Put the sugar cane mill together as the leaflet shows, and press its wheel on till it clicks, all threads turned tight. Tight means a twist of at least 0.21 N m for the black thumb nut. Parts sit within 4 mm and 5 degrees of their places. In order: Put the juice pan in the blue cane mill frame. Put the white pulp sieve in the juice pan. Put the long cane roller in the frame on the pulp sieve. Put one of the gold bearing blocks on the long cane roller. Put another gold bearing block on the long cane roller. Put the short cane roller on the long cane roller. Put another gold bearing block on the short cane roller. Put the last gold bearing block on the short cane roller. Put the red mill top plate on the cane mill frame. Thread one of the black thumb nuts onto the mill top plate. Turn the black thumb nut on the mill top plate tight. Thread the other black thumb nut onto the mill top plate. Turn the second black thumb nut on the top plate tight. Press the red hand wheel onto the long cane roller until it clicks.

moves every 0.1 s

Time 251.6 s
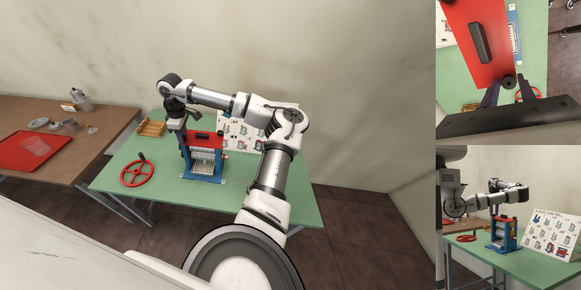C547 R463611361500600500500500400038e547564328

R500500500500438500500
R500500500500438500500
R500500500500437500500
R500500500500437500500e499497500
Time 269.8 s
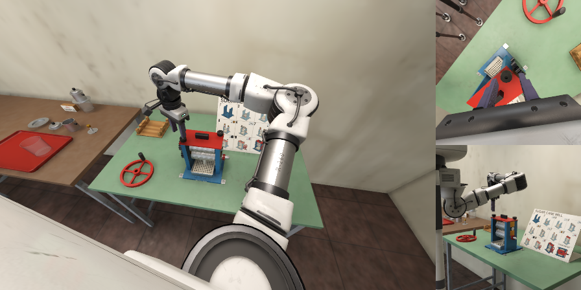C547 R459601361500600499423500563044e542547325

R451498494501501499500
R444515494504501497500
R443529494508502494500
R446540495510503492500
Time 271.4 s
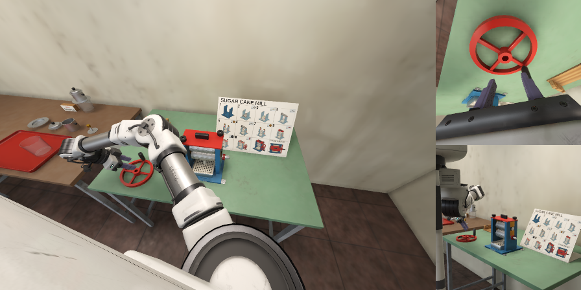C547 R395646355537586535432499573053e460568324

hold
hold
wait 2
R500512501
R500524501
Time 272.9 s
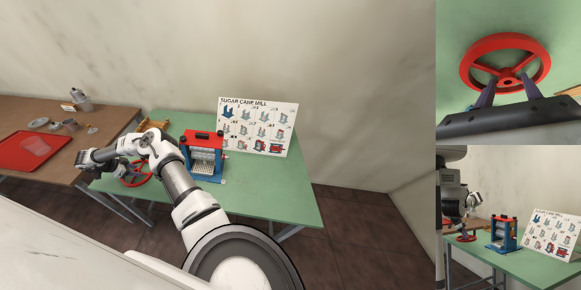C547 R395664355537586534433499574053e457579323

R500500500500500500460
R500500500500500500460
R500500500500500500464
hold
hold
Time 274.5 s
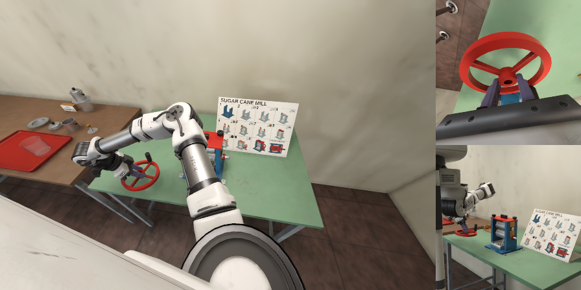C547 R415645340536591522442503582035e480563333

R563481469493512503500
R566485475493513503500
R569489481493513503500
R570493485493513504500
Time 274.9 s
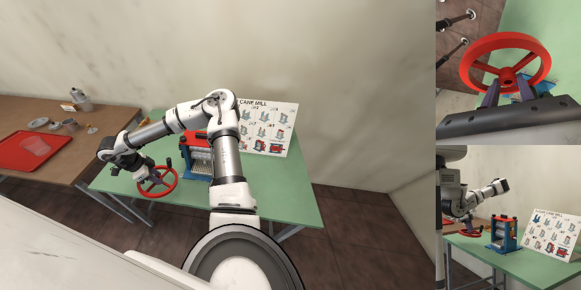C547 R442639329534594507457509590035e507556335

R571494489493513504500
R571495490494514504500
R570495490494514504500
R570495491494513505500
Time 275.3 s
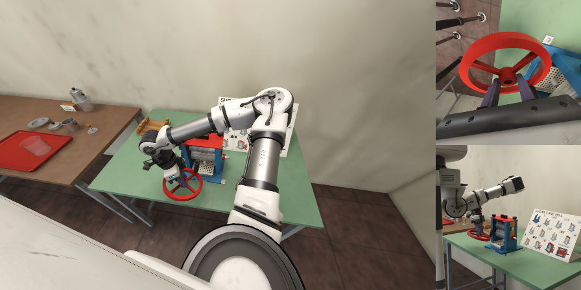C547 R470638325528596493473515595035e539552328

R570495491494513505500e579499455
R570495491495513505500
R569496491495513505500
R569495492495513506500
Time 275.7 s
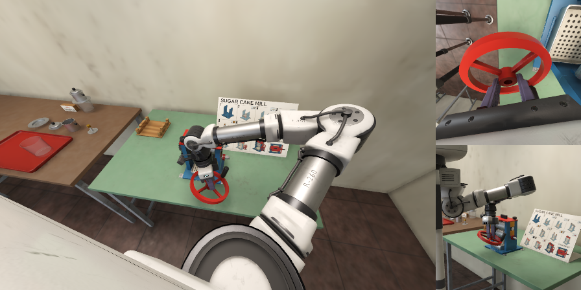C547 R498636322518597482489520597035e570552307

R568496495494515508500
R564497500493517512500e545514428
R552499510490519518500
R538501520489520523500
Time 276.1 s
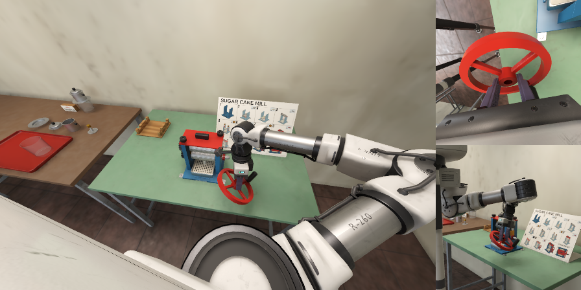C547 R523635322495595470507531595035e589557279

R522503530488521527500
R512504535489521530500
R506503538491521532500
R506503539493521532500
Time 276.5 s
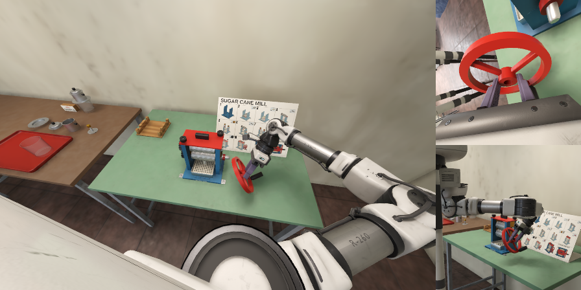C547 R530637335449578464517551584035e593576274

R505502540495520532500e496557501
R502503540497519530500
R492508537498515524500
R483513533499511517500
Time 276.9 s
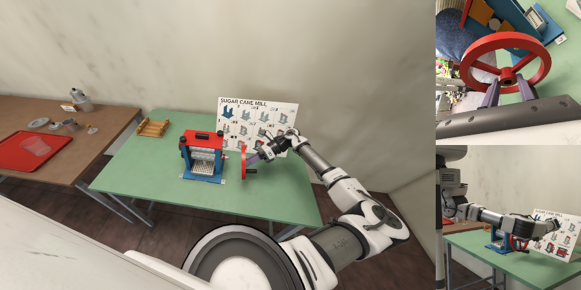C547 R530639351415547478514562577035e590597275

R478515525500505509500
R480513516500502503500
R487507507
hold
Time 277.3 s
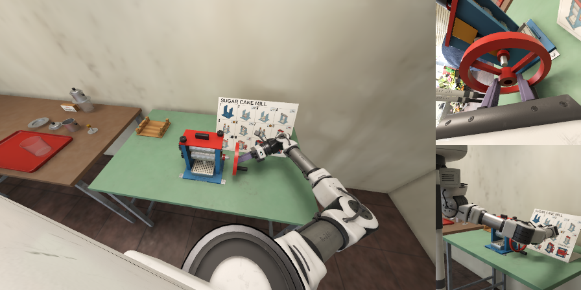C547 R523644359410540482513564576035e587603281

hold
hold
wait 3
R495497501501500501500
R490496501
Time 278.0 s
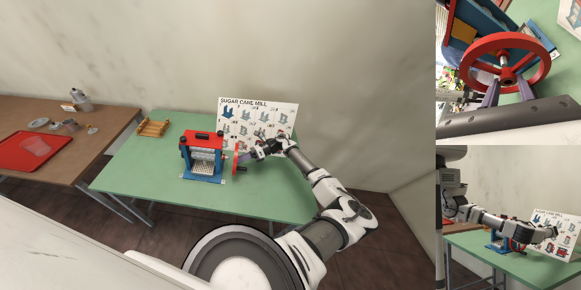C547 R522644359410540482513563576035e586603281

R488497501501499501500
R491499501
R495499501
hold
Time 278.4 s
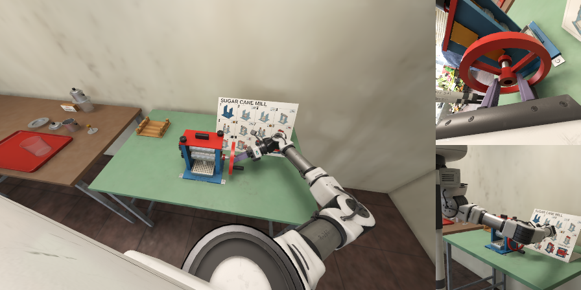C547 R519643359410540482512563577035e586604282

hold
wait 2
R498499500
R495499501
R494499501
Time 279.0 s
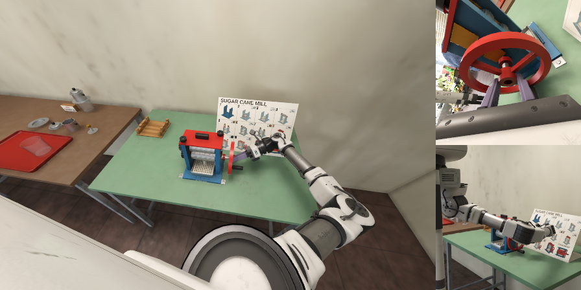C547 R518643359410540482512563577035e586604282

R494500501
R494499501
R494499501
R494499501
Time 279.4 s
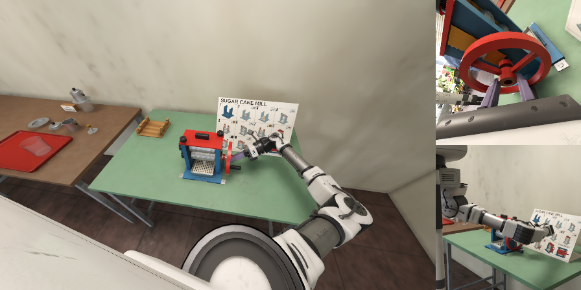C547 R515643360410540482512563577035e585604283

R494499501
R494499501
R494499501
R494499501
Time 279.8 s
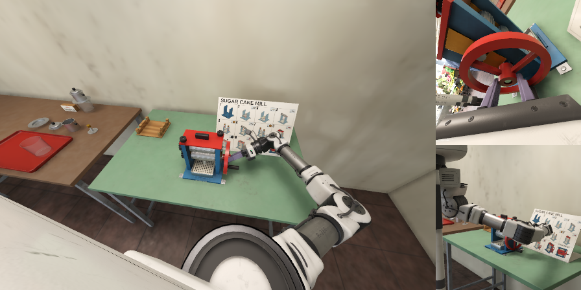C547 R512643360410540482512563577035e585604284

R494499501
R500499500
hold
hold
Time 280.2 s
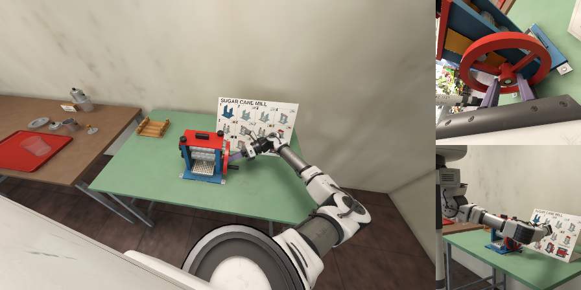C547 R512643360410540482512563577035e585604284

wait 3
R499499501
R498499501
R497499501
R496499501
R495499501
hold
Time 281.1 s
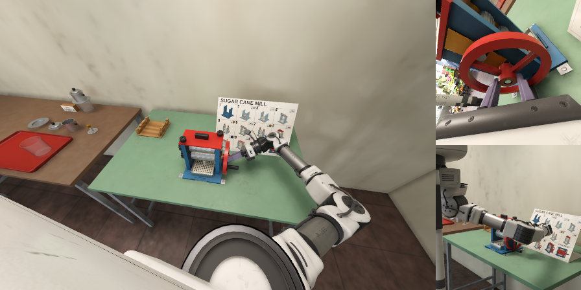C547 R512643360410540482512563577035e585604284

hold
R498499501
R499499501
R501499500
R502499500
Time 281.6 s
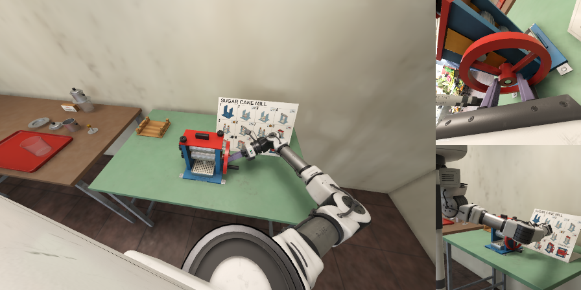C547 R512643360410540482512563577035e585604284

R502499500
hold
hold
R501499500
R500499500500500500517
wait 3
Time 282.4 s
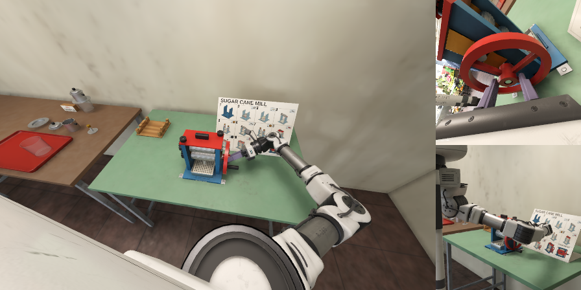C547 R512643360410540482512563577051e585604284

hold
R500501500
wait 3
R509500499
R517500497
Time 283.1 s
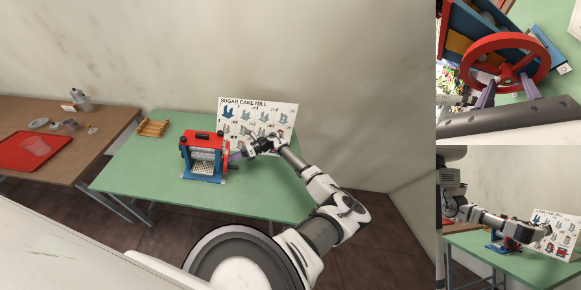C547 R513643360410540482512563577052e585604284

R524499496
R526498496
R531495495
R534493494
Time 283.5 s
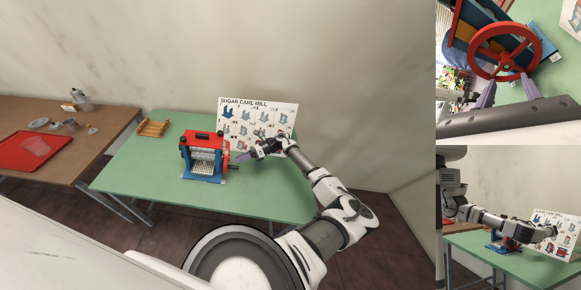C547 R524642358410540482512563577052e587602281

R530493495
R521495497
R510498498
hold
